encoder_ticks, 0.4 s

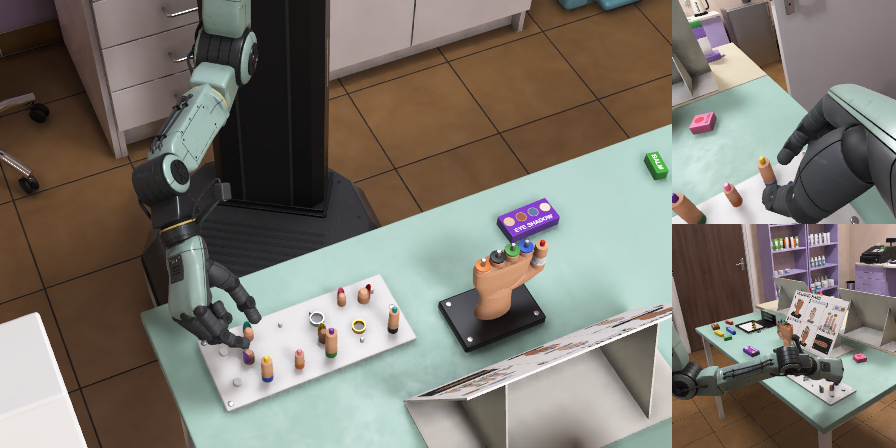R joints 5 8 97 36 -61 16, 665 117 92, 12 70 -70, 99 -17 0, 15, tips 19 32 149, 20 80 150, 8 52 89, -13 48 80. Torso joints 669. Base. Camera 1562 367 1562, -60 -8 -79, -14 99 1
2102,2143,3150,2455,1350,2233,15,19,32,149,20,80,150,8,52,89,-13,48,80,669,0,0,2048

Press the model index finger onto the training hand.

2103,2148,3135,2455,1360,2226,15,19,32,149,20,80,150,8,52,89,-13,48,80,669,0,0,2048
